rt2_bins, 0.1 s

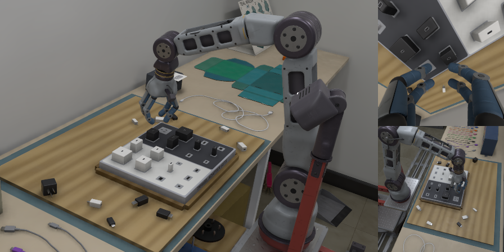R 803 13 115, 13 -9 -99, 57 82 0, 31, tips 18 -25 146, 18 22 145, -18 22 146, -18 -22 146. Base. Camera 108 1214 789, 39 -81 -45, -87 -48 11

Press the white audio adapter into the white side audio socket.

0 134 122 129 125 125 90 211 128 133 127 128 122 127 128 122 126 128 134 126 128 128 128
